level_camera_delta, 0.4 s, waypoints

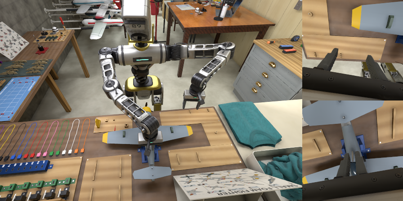R -4 713 340, 0 100 0, -99 0 -10, 14. L 242 674 587, 0 100 1, -100 0 7, 72. Base. Camera 851, 0 72 69, 100 0 0

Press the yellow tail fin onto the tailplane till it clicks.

R500488501500500500500 L500500500500501500500 B500500500
